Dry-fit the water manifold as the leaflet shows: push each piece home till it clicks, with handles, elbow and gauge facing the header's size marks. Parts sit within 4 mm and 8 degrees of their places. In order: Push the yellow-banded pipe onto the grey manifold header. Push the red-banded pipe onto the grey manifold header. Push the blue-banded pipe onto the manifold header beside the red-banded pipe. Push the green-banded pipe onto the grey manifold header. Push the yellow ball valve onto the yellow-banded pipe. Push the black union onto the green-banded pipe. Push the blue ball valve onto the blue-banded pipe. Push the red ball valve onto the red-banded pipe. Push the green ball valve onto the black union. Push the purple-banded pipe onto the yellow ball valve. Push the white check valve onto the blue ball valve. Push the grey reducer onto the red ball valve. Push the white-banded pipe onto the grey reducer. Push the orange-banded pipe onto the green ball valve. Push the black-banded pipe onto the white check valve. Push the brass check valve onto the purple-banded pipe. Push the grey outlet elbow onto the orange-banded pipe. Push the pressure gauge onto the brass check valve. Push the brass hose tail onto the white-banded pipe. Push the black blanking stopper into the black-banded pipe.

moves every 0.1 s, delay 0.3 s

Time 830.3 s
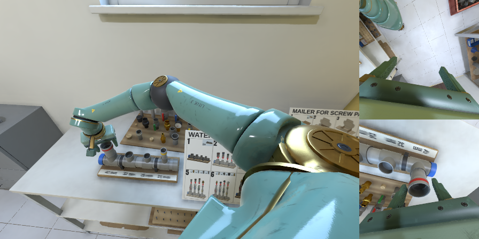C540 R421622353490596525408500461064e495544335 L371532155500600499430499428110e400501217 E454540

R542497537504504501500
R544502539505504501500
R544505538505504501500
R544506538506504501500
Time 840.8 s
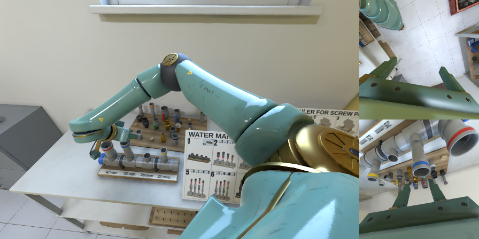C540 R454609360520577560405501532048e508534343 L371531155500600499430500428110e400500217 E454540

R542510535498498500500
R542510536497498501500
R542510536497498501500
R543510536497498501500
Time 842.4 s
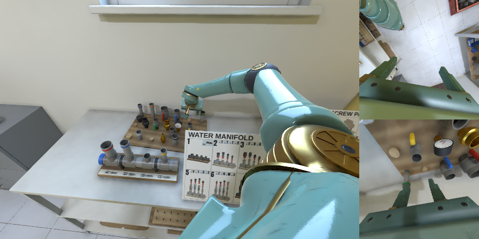C540 R526627423510587549402501519048e564546349 L371532155500600499430500428110e400501217 E454540

R514503513
R505501504
hold
hold
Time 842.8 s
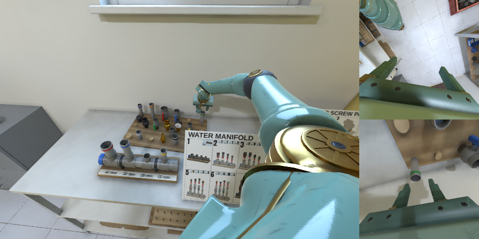C540 R540630434508588547402500517048e562550349 L371532155500600499430499428110e400501217 E454540

R499513500
R499526499499500500500
R499528499
R500522499
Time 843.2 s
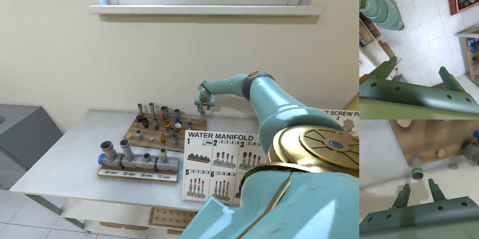C540 R540630435508588547402500517048e561551349 L371532156500600499430499428110e400501217 E454540

R501512500
hold
hold
R500499499500500500460
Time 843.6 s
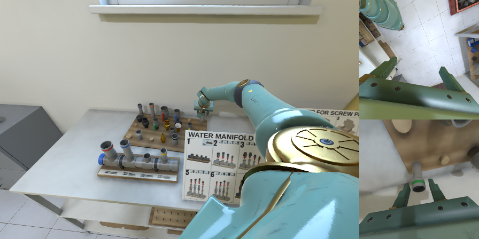C540 R540641434508588546402500517048e556558349 L371532156500600499430499428110e400501217 E454540

R500499499500500500460
R500499500500500500467
hold
R500498500
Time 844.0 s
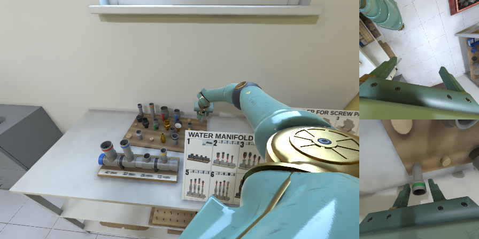C540 R540641434508588546402500517032e556558349 L371532156500600499430499428110e400501217 E454540

R500485500
R499471498
R491463488500499500500
R481464477
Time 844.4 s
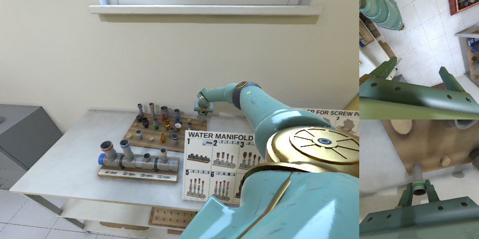C540 R540640434508588546402500517032e557556349 L371532155500600499430499428110e400501217 E454540

R472469468
R466476462
R464482459499499500500
R463486458
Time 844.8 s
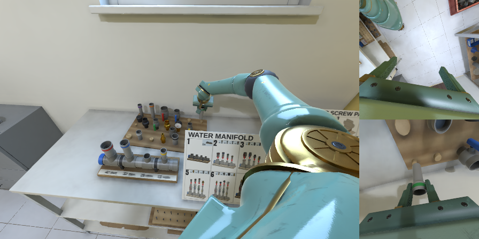C540 R534626428508588547401500516032e567545348 L371532156500600499430499428110e400501217 E454540

R463488457500499500500
R463490457500499500500
R462491457499499500500e487490504
R462491458499499500500
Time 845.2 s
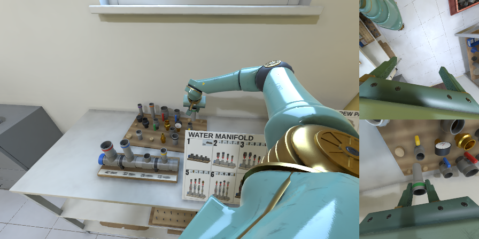C540 R519618411507588547401500515032e570541347 L371532156500600499430499428110e400501217 E454540

R462490457
R462490457500498500500
R462490457
R463491457
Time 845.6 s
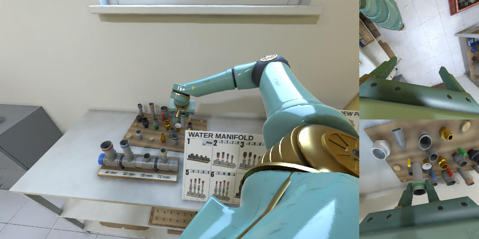C540 R503614393506588547401500514032e563537349 L371531155500600499430499428110e400501217 E454540

R463491457499499499500
R463491458
R463491458499499500500
R464491458
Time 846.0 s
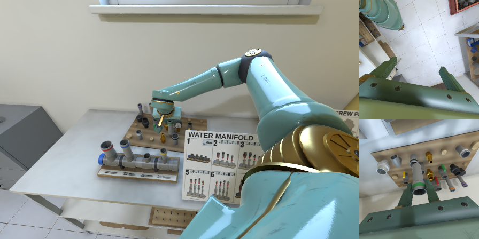C540 R487610375506588547401500512032e549534351 L371531155500600499430499428110e400501217 E454540

R465493460500498500500
R469497464
R481504478
R494510492
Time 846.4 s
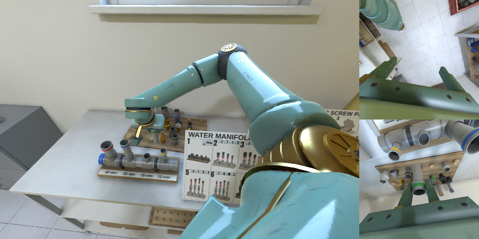C540 R471606357505588547401500511032e531532350 L371531155500600499430499428110e400501217 E454540

R501509500
hold
hold
hold
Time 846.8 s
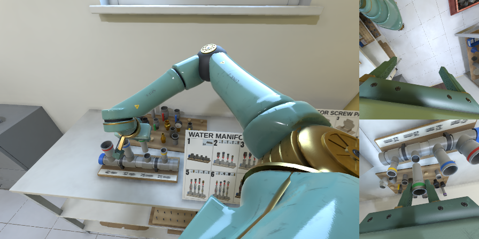C540 R465609350505588547400501510032e524533349 L371532155500600499430499428110e400501217 E454540

R500509499500500501500
R500519500499500501500
R500521500
R500516500
